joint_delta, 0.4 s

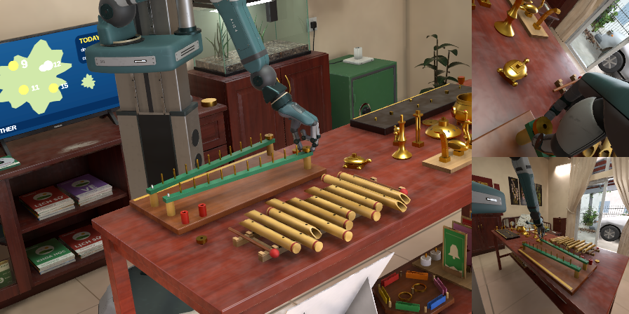R joints -81 65 94 -16 0, 136 595 871, 0 0 -100, 15 99 0, 12, tips 15 28 124, 15 67 125, 7 44 70. Torso joints 801. Base. Camera 1891 1070 1551, -87 -35 -36, -33 94 -10

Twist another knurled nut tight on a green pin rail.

R500499500501500502t487500500i513500500m500500500 B500500500
